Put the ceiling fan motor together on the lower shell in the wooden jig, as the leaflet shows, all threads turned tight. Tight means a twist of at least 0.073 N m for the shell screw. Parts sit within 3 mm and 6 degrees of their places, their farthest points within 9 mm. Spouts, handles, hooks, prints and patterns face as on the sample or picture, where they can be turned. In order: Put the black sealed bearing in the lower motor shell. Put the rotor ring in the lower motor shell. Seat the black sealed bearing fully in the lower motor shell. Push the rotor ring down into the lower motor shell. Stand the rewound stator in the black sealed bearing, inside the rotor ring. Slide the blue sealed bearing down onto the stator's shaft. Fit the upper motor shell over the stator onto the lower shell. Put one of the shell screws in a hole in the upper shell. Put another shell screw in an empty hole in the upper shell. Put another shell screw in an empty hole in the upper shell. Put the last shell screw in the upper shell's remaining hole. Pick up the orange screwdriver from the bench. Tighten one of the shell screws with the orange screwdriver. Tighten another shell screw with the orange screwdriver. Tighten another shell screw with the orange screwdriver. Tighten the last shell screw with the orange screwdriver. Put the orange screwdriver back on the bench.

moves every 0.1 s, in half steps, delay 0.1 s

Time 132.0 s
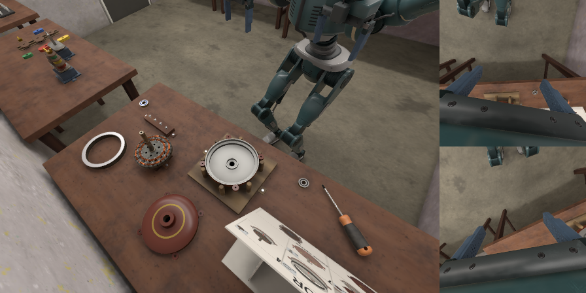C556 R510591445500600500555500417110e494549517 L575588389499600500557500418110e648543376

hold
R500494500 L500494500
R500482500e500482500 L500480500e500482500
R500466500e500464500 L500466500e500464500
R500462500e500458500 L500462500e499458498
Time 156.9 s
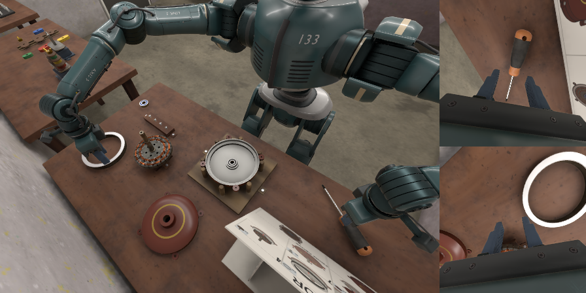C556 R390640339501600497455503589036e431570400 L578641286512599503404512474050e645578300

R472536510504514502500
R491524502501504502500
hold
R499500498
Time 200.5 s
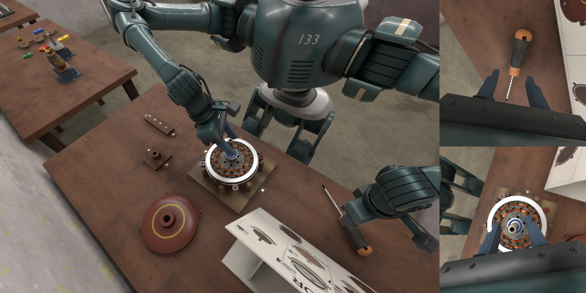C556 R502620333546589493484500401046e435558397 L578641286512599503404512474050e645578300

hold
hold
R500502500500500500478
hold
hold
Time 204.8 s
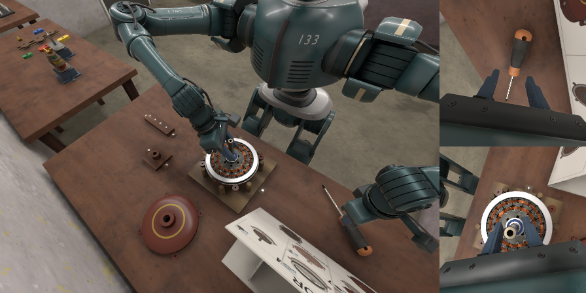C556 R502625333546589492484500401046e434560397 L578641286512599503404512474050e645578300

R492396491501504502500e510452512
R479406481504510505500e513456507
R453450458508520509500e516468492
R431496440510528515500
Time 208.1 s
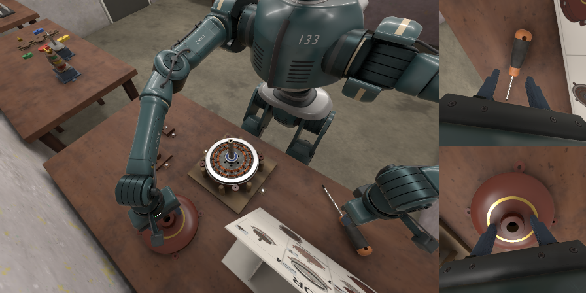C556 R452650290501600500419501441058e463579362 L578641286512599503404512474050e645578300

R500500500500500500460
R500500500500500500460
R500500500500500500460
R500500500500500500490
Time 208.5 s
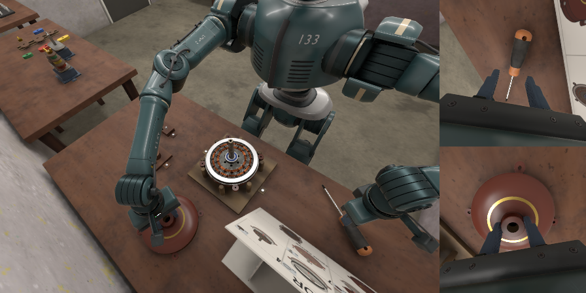C556 R452650289501600500419501441042e463579362 L578641286512599503404512474050e645578300

R500498500500500500490
R500482500500500500490
R501458502500502500500
R509428508500504500500
R518408516500504500500
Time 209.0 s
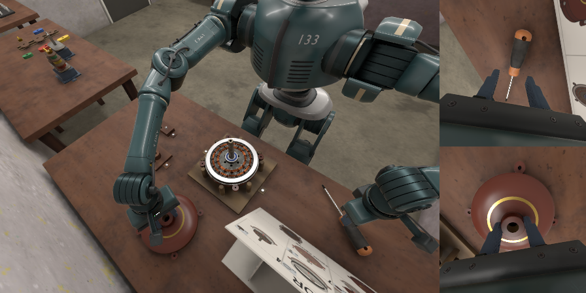C556 R453643290501600500418501442042e461573363 L578641285512599503404513474050e645578300

R523394522500504500500e481416528
R526394525500506500500e487418529
R527392527500506500500e491424528
R530396527500506500500e496432529
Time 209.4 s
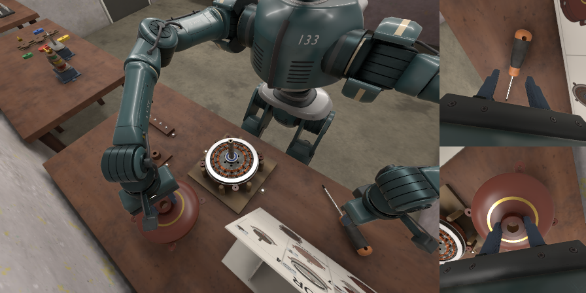C556 R458621295501600500416501445042e458557369 L578641286512599503404512474050e645578300

R535400533500506500500e498432533
R544410542500506500500e499434537
R557428551500506500500e495436545
R569448563500508500500e494440549
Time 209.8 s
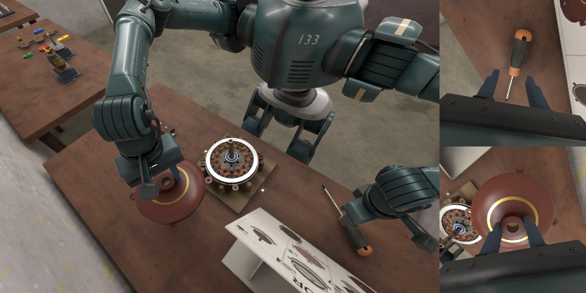C556 R466604302500600500414500448042e457543378 L578641286512599503404513474050e645578300

R578470571502508499500e495446551
R581488574502506499500e497456547
R581498574502506499500e500462541
R582500575500506500500e505464537
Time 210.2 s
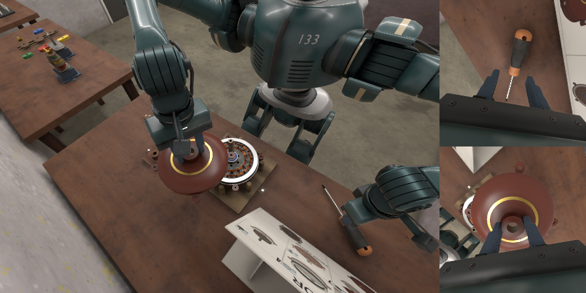C556 R482599317500600500412500453042e456533387 L578641286512599503404513474050e645578300

R579500572500506500500e510466531
R574502566500504500500e513470526
R551514546e510482512
R530524527502502499500
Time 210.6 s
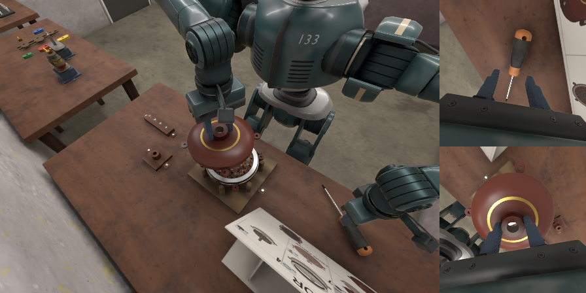C556 R497600331499600499410499456042e459527393 L578641286512599503404512474050e645578300

R512520511
hold
hold
hold
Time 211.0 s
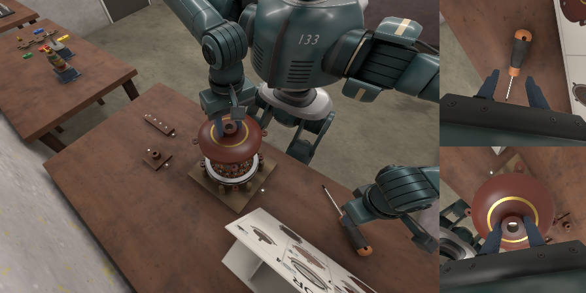C556 R500603333500600500410500457042e459527392 L578641286512599503404512474050e645578300

R502514499
R503532497497500500500
R502552499
R500562500
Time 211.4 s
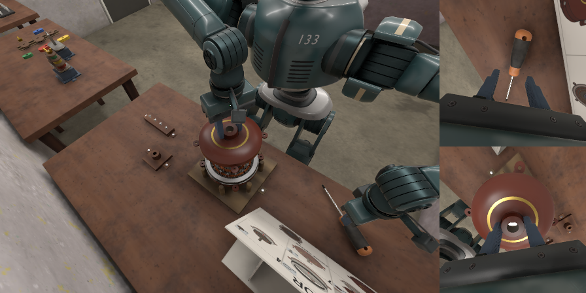C556 R500608333500600499410500457042e458529390 L578641286512599503404512474050e645578300

R500568500
R499568498
R500560500e505518475
R500546500e506514479
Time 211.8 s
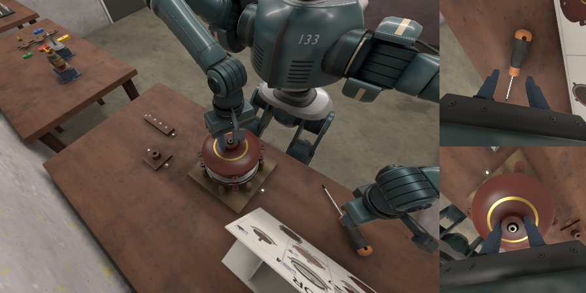C556 R500622333500600499410500457042e458534385 L578641286512599503404512474050e645578300

R500528500e504510486
R500514500e502506493
hold
hold
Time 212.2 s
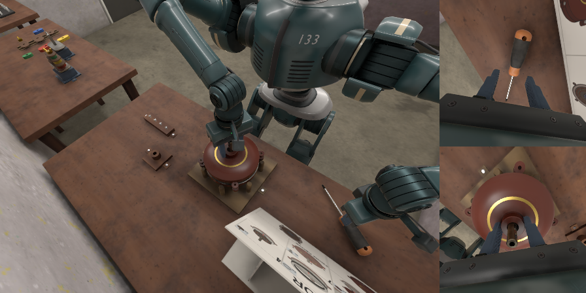C556 R500628333500600499410500457042e458535383 L578641286512599503404513474050e645578300

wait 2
R500500503
R500502503501500502500
R501504502
R501506502
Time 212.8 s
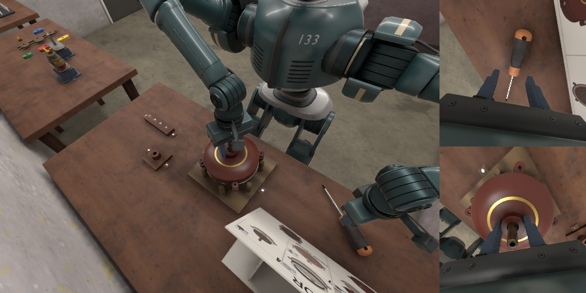C556 R500629333500600500410499457042e459535382 L578641286512599503404512474050e645578300

R500508500
R500506500
R500506500
R500504500
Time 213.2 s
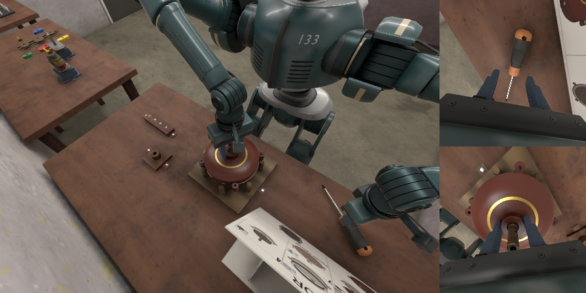C556 R500630333500600500410500457042e459536382 L578641286512599503404512474050e645578300

R498504501500500500500
R498502501
hold
hold
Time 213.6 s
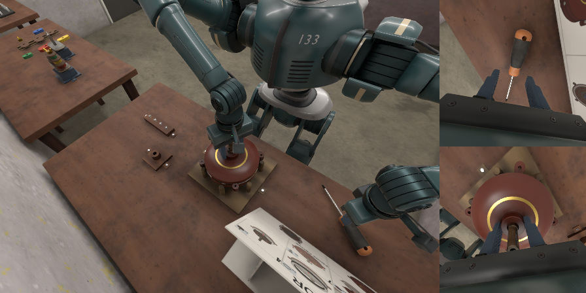C556 R500631333500600500410500457042e459536382 L578641286512599503404512474050e645578300

R498506501
R498512501
R498514501
R498514501
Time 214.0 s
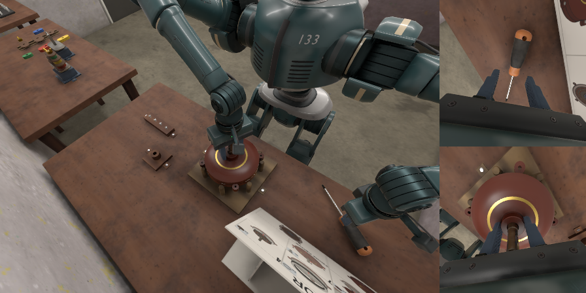C556 R500632333501600500410501457042e458537381 L578641286512599503404512474050e645578300

R498516501501500502500
R498520501
R498526501
R498532501
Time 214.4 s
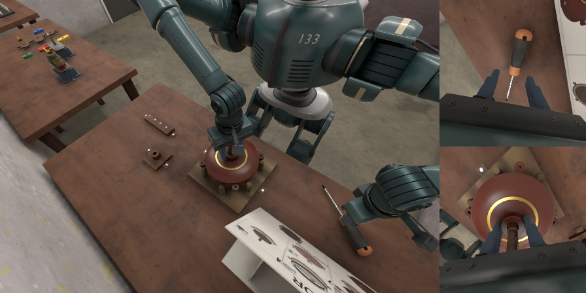C556 R500632333501600500410501457042e458537381 L578641286512599503404512474050e645578300

hold
hold
R498526501
R498518501
R498514501
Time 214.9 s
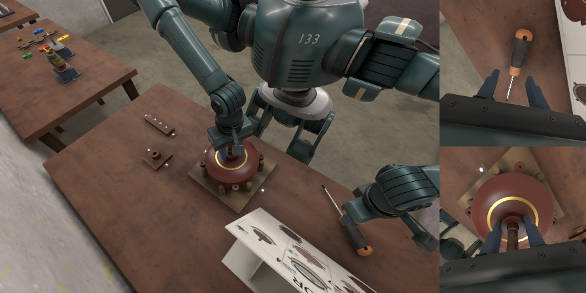C556 R500632333501600500410501457042e458537381 L578641286512599503404512474050e645578300

hold
R498512501
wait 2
R498506501
R498500501
hold
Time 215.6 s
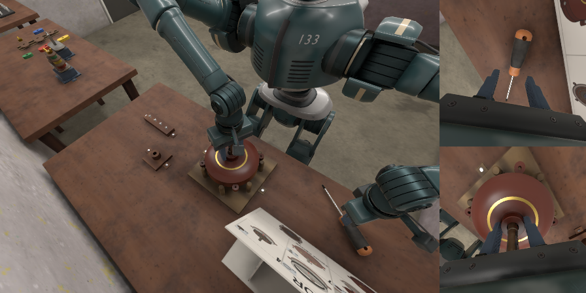C556 R500632333501600500410501457042e458537381 L578641286512599503404512474050e645578300

hold
R498502501501500502510
R498502501501500502509
hold
hold
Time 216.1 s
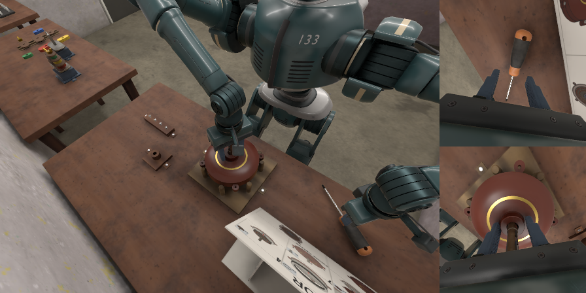C556 R500633333500600500410500457051e458537381 L578641286512599503404512474050e645578300

R502496499
R502478499
R500456500
R500428500
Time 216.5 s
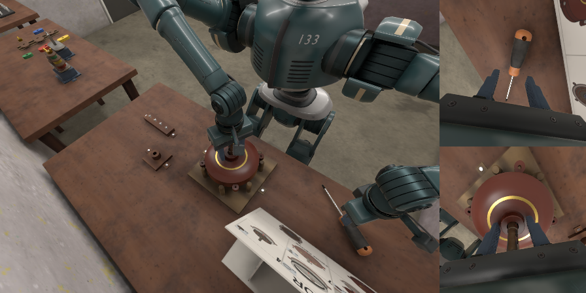C556 R500630333500600500410500457051e458536383 L578641286512599503404512474050e645578300

R498408501e500464538
R486408511500492500500
R468430524500484500500
R443474541500474500500
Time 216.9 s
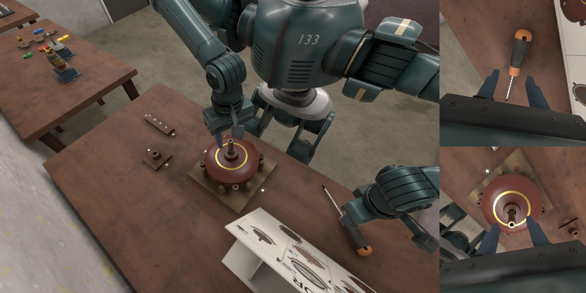C556 R498612335500600500412500453051e456530392 L578641286512599503404512474050e645578300

R428514551500466500500
R420538557503462500500
R419542558503460500500e442534568
R417542560501460502500e448534573
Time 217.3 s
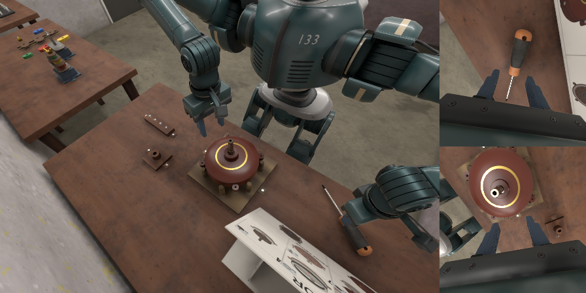C556 R483615345500600500425500433051e443535406 L578641286512599503404512474050e645578300

R419538558500460500500e452538578
R419538558501460502500
R419540558501460502500e456560582
R419540558501460502500e461570586
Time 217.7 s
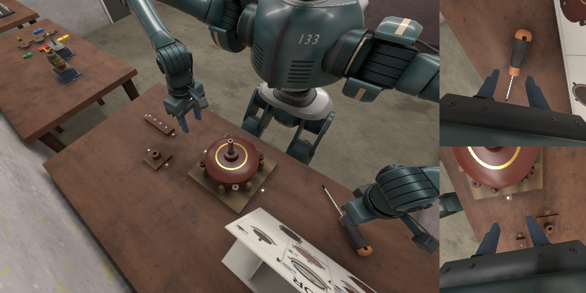C556 R464624359500600500451500413051e433545423 L578641286512599503404512474050e645578300

R419538558502460499500e468576588
R419538558503460500500e478572587
R420540557501460502500e488572584
R419540558501460502500e498566584
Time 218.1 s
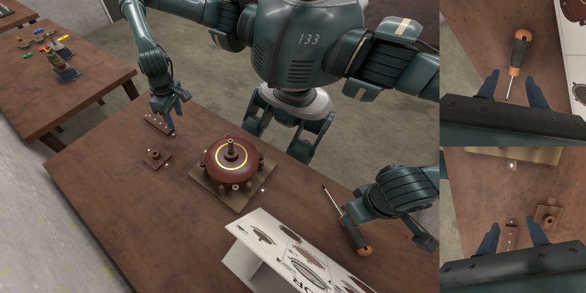C556 R449631369500600500474500404051e428561441 L578641286512599503404512474050e645578300

R420538557500462500500
R422540556500462500500
R431542551500464500500
R454544535501476502500e507534531
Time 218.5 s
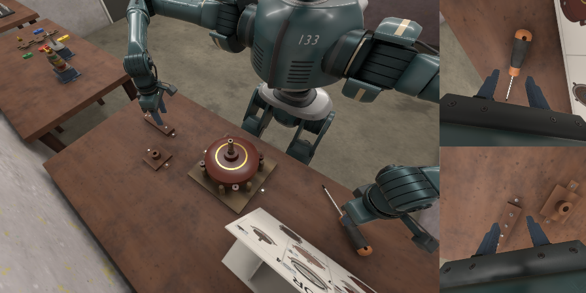C556 R433639381501600500501500400051e430571456 L578641286512599503404512474050e645578300

R475542517501486502500
R491526505
R497510500
hold
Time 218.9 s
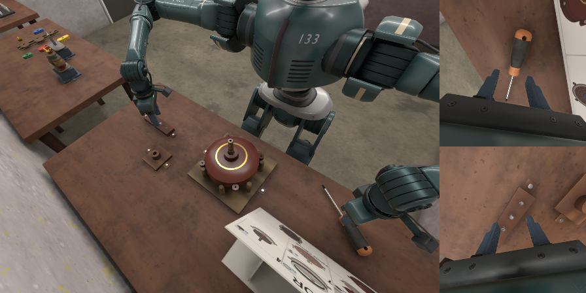C556 R428646384500600500510500400051e431574457 L578641286512599503404512474050e645577300

hold
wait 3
R502498499
hold
R502500499
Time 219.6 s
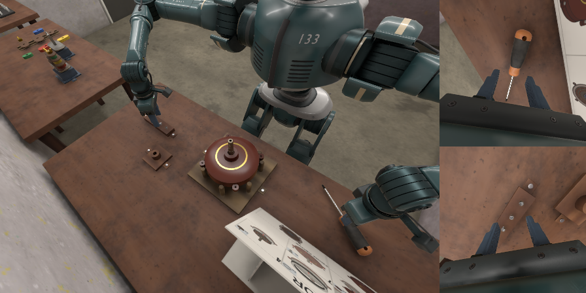C556 R428646384500600500510500400051e431574457 L578641286512599503404512474050e645577300

hold
hold
R500500500500500500469
hold
hold
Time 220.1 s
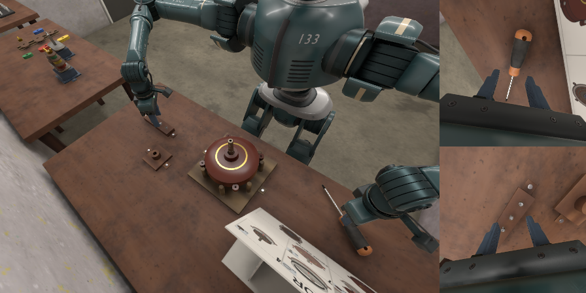C556 R428646384500600500510500400042e430574457 L578641286512599503404512474050e645577300

hold
hold
hold
R498506501
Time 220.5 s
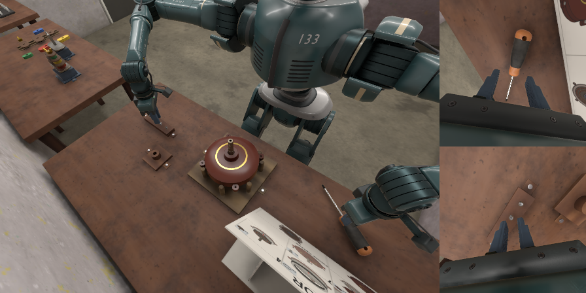C556 R428646384500600500510500400020e430574457 L578641286512599503404512474050e645577300

R498518504
R498526504
R500530503
R500524500
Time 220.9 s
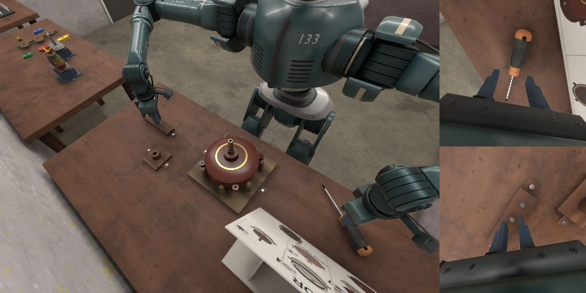C556 R428650385500600500510500400020e430575456 L578641286512599503404512474050e645577300

hold
hold
hold
R500500500500500500480
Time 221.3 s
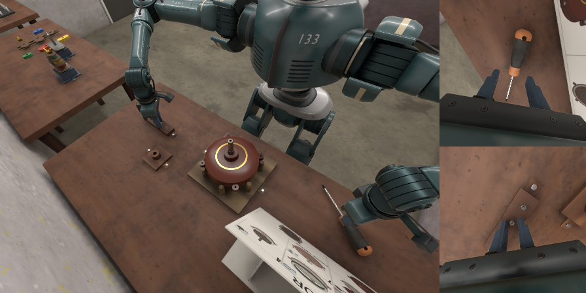C556 R428652385500600500510500400020e430575456 L578641286512599503404512474050e645577300

hold
hold
hold
hold
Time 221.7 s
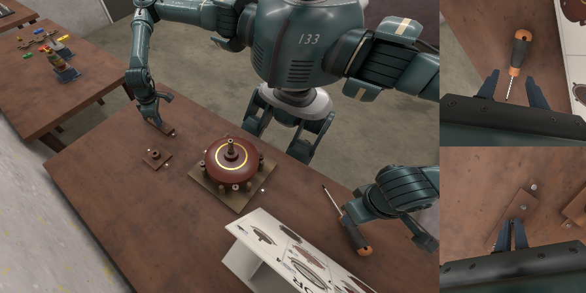C556 R428652384500600500510500400008e430575456 L578641286512599503404512474050e645577300

hold
R502490499
R502470496500498500500
R514458479500490500500
R533458452500478500500
R548460430500468500500e482466427
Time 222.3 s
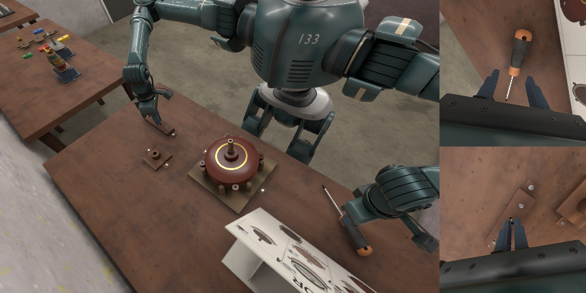C556 R430646382500600500514500401008e429573453 L578641286512599503404512474050e645577300

R554464420500462500500e483462416
R554466417500460500500e488466412
R555466419499460498500e494472410
R555466419499462498500e499474410
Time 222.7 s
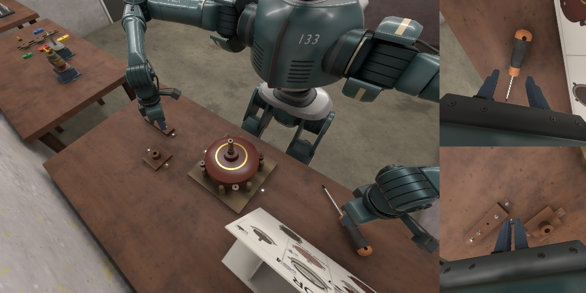C556 R441639365500600500541500409008e426566434 L578641286512599503404513474050e645578300

R555466419500462500500e505472408
R555468419500462500500e511476409
R555466419500462500500e516478412
R557466418499460498500e524480409
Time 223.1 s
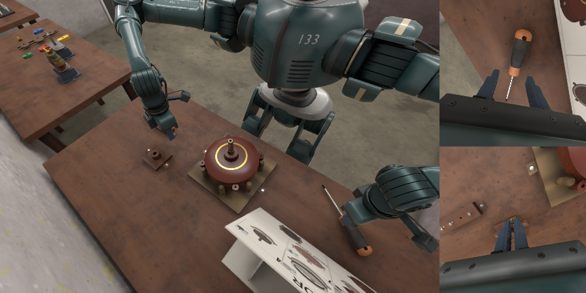C556 R453632349500600500564500423008e429560415 L578641286512599503404513474050e645578300

R555468419499460498500
R554466420498462501500
R555466419498462501500
R558470422500462500500
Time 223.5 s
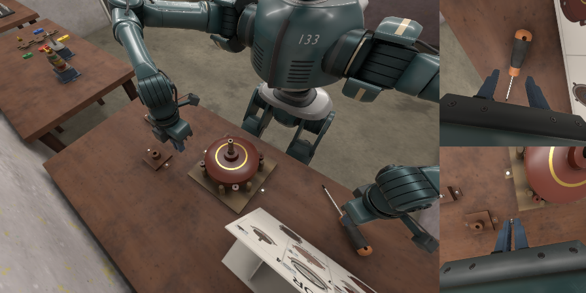C556 R464624332500600500583500444008e435557397 L578641286512599503404513474050e645578300

R559474424500460500500
R562484434500462500500
R570496443500462500500e548500435
R576512457497462500500e544504443
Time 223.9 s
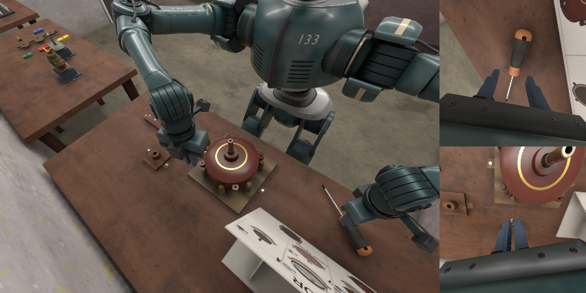C556 R477620317500600501595500470008e445558381 L578641286512599503404513474050e645578300

R582526467497460500500e542512448
R584536476500462500500e542520450
R586540482500464500500e545524451
R570542487500470500500e537522463
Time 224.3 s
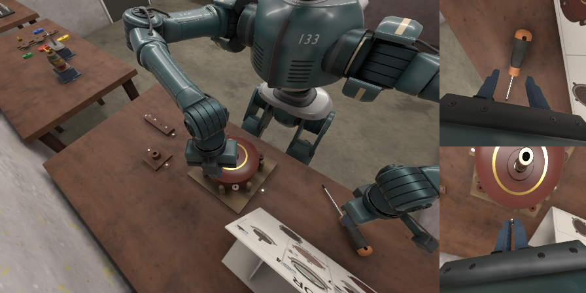C556 R494626310500600500600500497008e454561371 L578641286512599503404512474050e645578300

R543544493500480500500
R517534496
R504518499499498498500
R500504500
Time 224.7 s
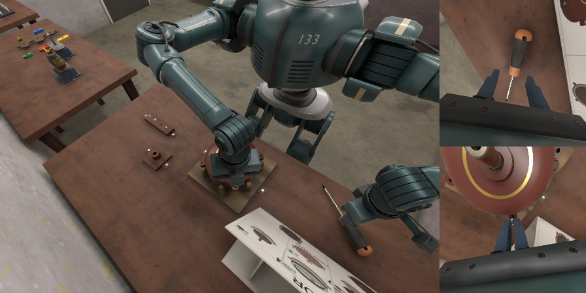C556 R502633309500600500600500509008e457565367 L578641286512599503404513474050e645578300

hold
hold
R500504500
R500510500
R500512500
